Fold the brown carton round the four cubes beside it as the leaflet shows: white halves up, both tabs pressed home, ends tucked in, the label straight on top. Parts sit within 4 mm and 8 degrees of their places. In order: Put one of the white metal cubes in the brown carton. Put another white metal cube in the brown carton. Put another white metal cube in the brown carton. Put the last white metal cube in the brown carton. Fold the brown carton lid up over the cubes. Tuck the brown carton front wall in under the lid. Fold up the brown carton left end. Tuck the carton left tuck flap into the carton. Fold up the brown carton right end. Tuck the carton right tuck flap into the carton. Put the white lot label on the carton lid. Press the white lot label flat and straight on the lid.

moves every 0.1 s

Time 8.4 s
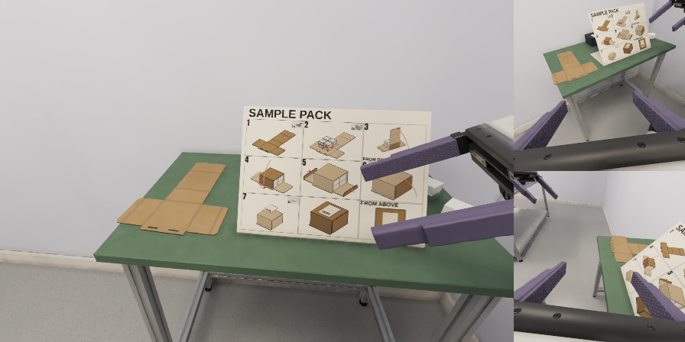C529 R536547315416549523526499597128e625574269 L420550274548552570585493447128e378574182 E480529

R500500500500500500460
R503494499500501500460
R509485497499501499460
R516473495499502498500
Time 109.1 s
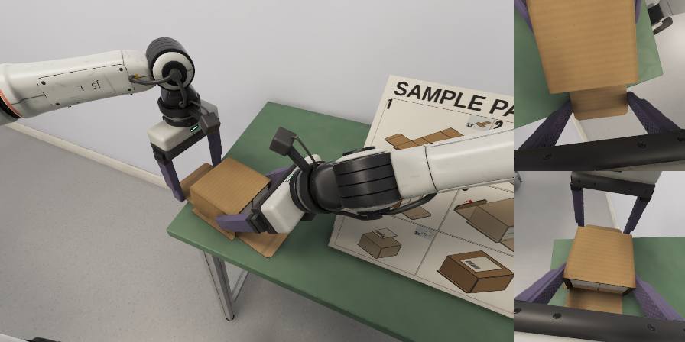C546 R492599325443570542559500580114e592513277 L467606343499600501440501420107e402539306 E514546

L505484496
L506486495
L508487494
L509488494
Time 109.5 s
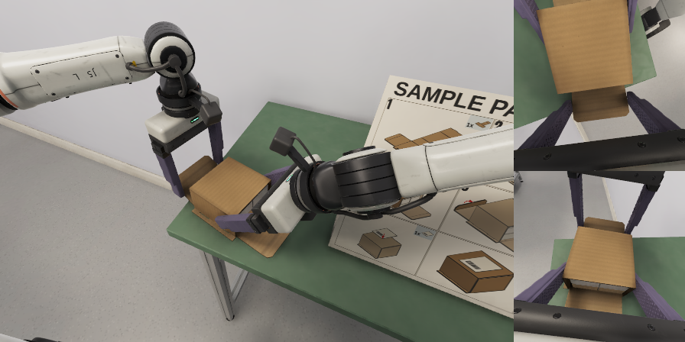C546 R492599325443571542559500581114e592512277 L469600342499600501440500420107e402537307 E514546

L508491494
L506494496499500499512
L504497497
hold
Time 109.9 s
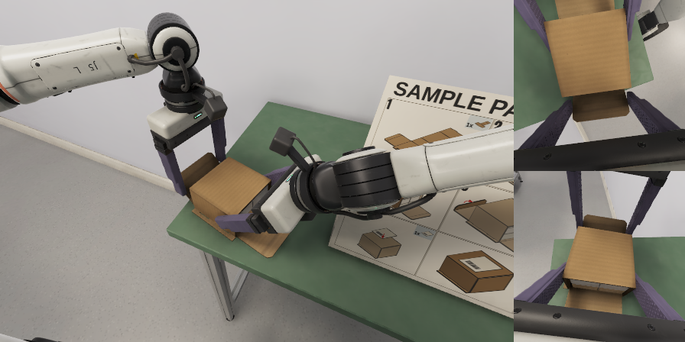C546 R492599325443571542559500580114e592512277 L470598341499600501440500420106e404536308 E514546

hold
hold
hold
hold
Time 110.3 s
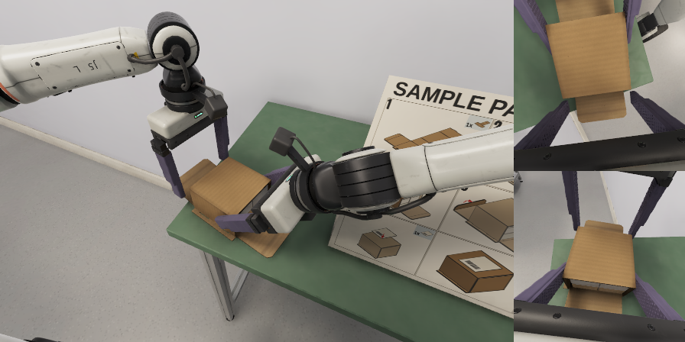C546 R492599325443571542559500580114e592512277 L471597340500600500440500420119e404536308 E514546

hold
L496501503499500498500
L490503506497500497500
L483505510495500495500
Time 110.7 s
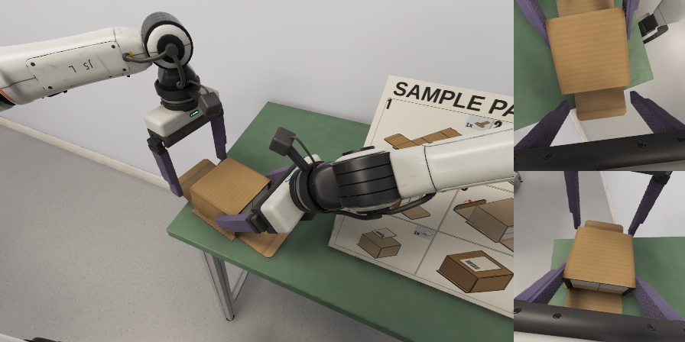C546 R492599325443571542559500580114e592512277 L469598342502600498440500420119e402536307 E514546

L479505513494501493500
L477505514494501492500
L478506513494500492461
L484506510494500492500
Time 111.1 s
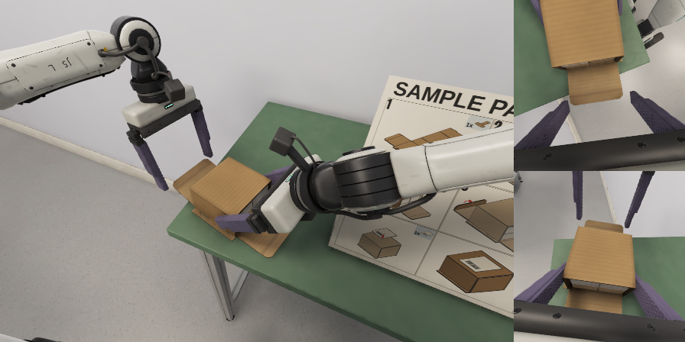C546 R492599325443571542559500580114e592512277 L459600347514598489439499421119e396539303 E514546

L489506507494500492500
L494506504494500492500
L497507502494500492500
L500506500495500492500
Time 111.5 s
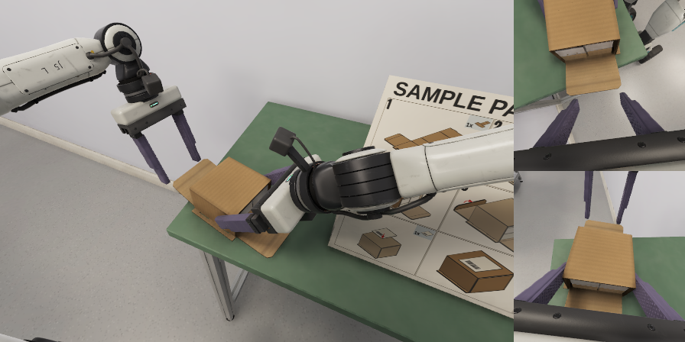C546 R492599325443571542559500580114e592512277 L456603349526594480439500421080e395542302 E514546

L503504498495500492500
L505503496494500493500
L508501494494500493500
L509497493493501490500
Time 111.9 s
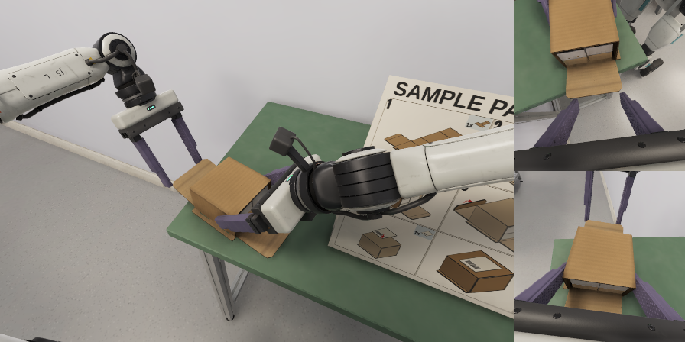C546 R492599325443571542559500580114e592512277 L458604348537589472439500421080e396545302 E514546

L509494493493503487500
L509491494495506485500
L509489495498509485500
L510488496501510485500
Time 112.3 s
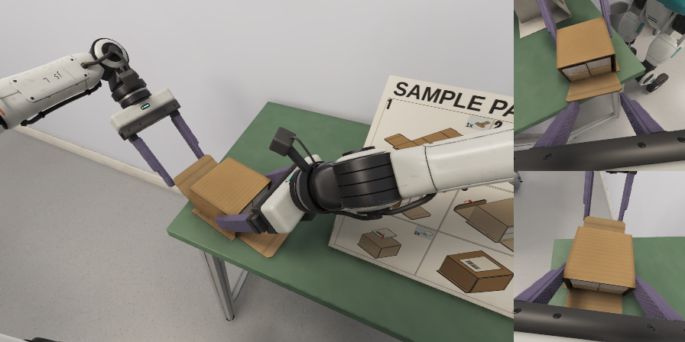C546 R492599325443571542560500580114e592513277 L462601346552577462434508426080e397548302 E514546

L511488495503510485500
L512488494504509488500
L513488493504508490500e499497500
L512489492503506493500e498497499
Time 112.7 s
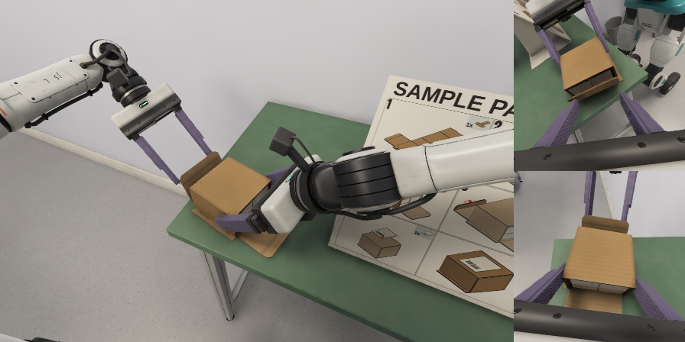C546 R492599325443571542560500580114e592512277 L467596343560569458427525437080e397549302 E514546

L508491494503504497500
L505492495
L504493495502501501500
L504494495503501501500
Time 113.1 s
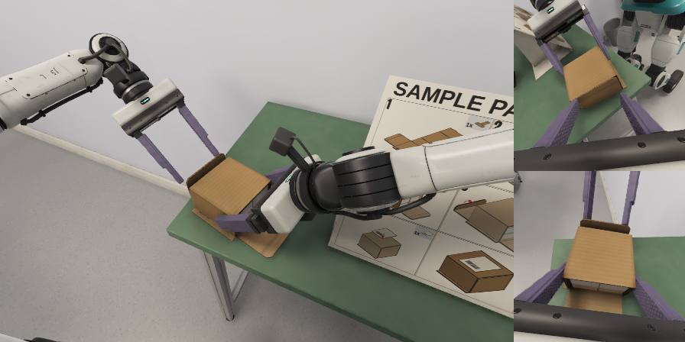C546 R492599325443571542560500580114e592513277 L470592340559569459425528440080e396548302 E514546

L504496496503501502500
L505498496503500503500
L505500496505500503500
L505502496505500503500
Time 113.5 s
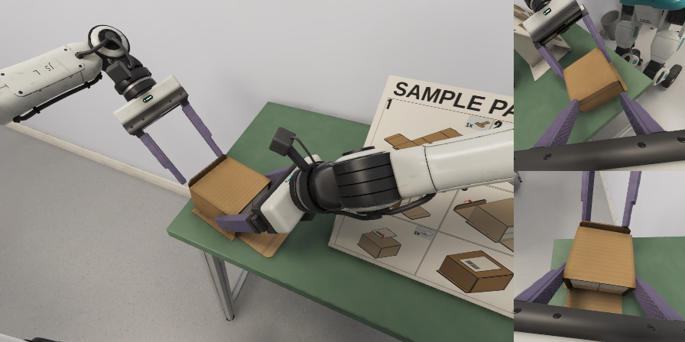C546 R492599325443571542560500580114e592513277 L472591339557573462424529442080e394546301 E514546

L505502496504500503500
L506504495504501504500
L507505494504502504500
L507507494504502504500
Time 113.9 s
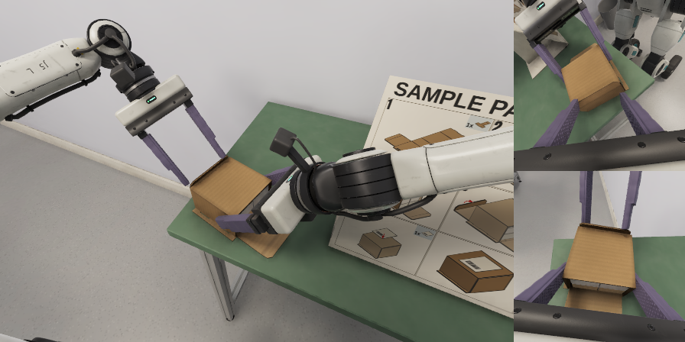C546 R492599325444571543560500580114e592513277 L474591338553579469423530444080e393545300 E514546

R499500501 L506508494505501506500
L503511496508501509500
L499513498511500511500
L495514501512498513500
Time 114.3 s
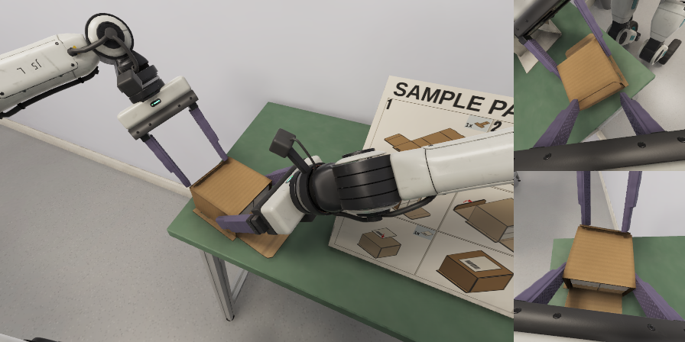C546 R492599325444571543560499580114e592513277 L474592338545588483421530447080e390543298 E514546

L492513504511496513500
L491510504510492513500
L491508503508490512500
L494507502508490511500
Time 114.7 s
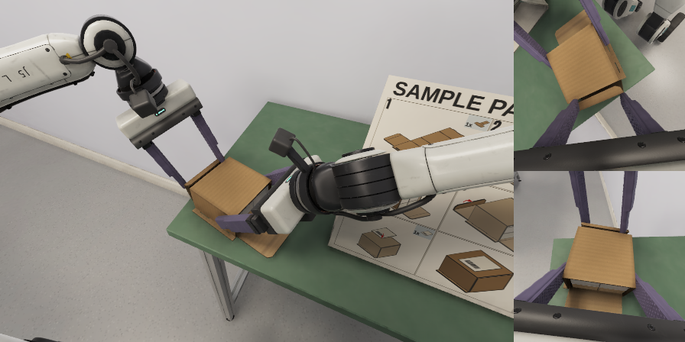C546 R492599325444571543560499580114e592513277 L471594340531595503422527443080e388540297 E514546

L496508501507492509500
L499507499503495505500
hold
hold
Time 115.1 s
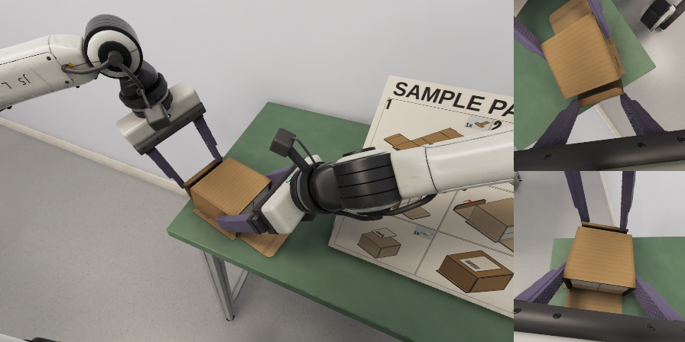C546 R492599325443571542559499580114e592513277 L470594341523597512425525440080e389539297 E514546

L501507497499498502500
L502507496500496503500
L504508495500493504500
L505509494500490503500
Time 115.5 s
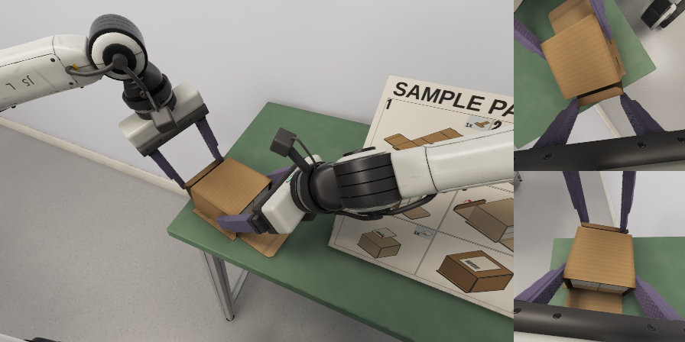C546 R492599325443571542559499581114e592513277 L471594340519597514426524437080e390539299 E514546

L504507494500488502500
L504506493499487501500
L503505494499488500500
L503503494499489499500
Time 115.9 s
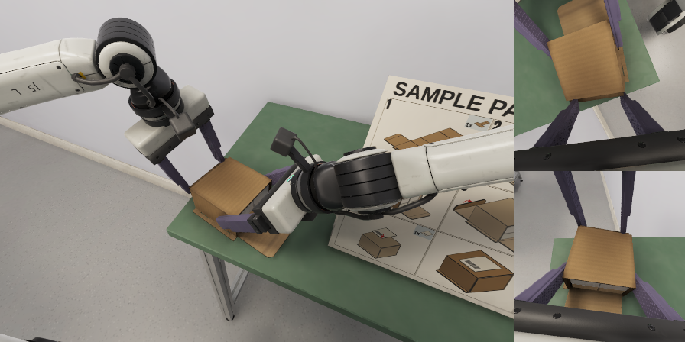C546 R492599325443571542559500581114e592512277 L472594338516597519436525427080e392538300 E514546

L502500495500492498500
L502497497501495498500
L499493499499497496500
L496489502496498494500
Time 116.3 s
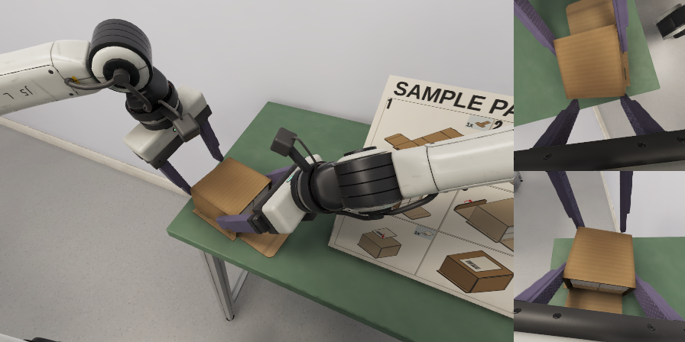C546 R492599325443571542559500581114e592512277 L473592337518596522443528423080e390538298 E514546

L493489505492499493500
L492491507491500493500
L493494505493500495500
L495496503496500497500e496496497
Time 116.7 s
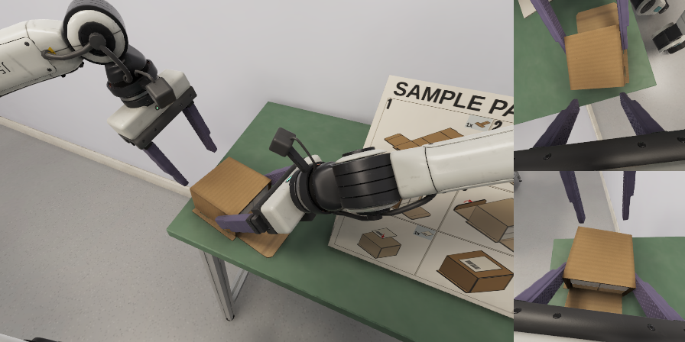C546 R492599325443571542560500580114e592513277 L470588339527596511446525420080e387538296 E514546

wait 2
L500500500
hold
R499500500500500500514
hold
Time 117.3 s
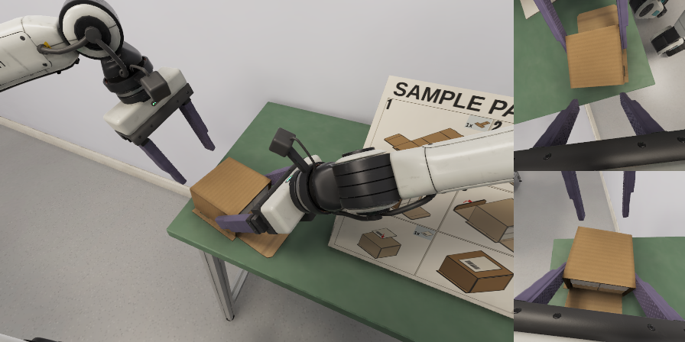C546 R492599325443571542560500580114e592513277 L469588340528596510446524419080e387537295 E514546

hold
hold
R501500500 L500499500499500500540
R502494499 L498494502498500499540
